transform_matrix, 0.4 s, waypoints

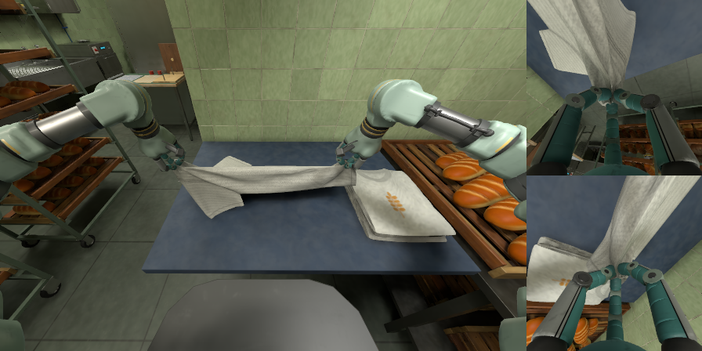R 563 -277 234, 29 0 -96, 96 0 29, 4, tips 0 -4 147, 11 7 147, -10 8 147. L 561 294 234, 29 0 -96, -96 -1 -29, 4, tips 0 8 146, 10 -7 146, -6 -8 146. Base. Head 0 42. Camera 110 0 595, 74 0 -67, 0 -100 0
right matrix: -0.003 0.958 0.287 0.563 1.000 0.003 0.001 -0.277 0.000 0.287 -0.958 0.234; gripper: 0.004; thumb: 0.000 -0.004 0.147; index: 0.011 0.007 0.147; middle: -0.010 0.008 0.147
left matrix: 0.005 -0.958 0.286 0.561 -1.000 -0.006 -0.001 0.294 0.003 -0.286 -0.958 0.234; gripper: 0.004; thumb: 0.000 0.008 0.146; index: 0.010 -0.007 0.146; middle: -0.006 -0.008 0.146
base: 0.000 0.000 0.000
head: 0.000 0.735

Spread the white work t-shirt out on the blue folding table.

right matrix: -0.003 0.947 0.322 0.547 1.000 0.002 0.001 -0.277 0.000 0.322 -0.947 0.270; gripper: 0.042; thumb: 0.000 0.028 0.122; index: -0.025 -0.015 0.113; middle: 0.026 -0.016 0.113
left matrix: 0.006 -0.946 0.325 0.545 -1.000 -0.006 0.000 0.294 0.002 -0.325 -0.946 0.270; gripper: 0.038; thumb: 0.000 -0.022 0.124; index: -0.023 0.013 0.114; middle: 0.028 0.016 0.112
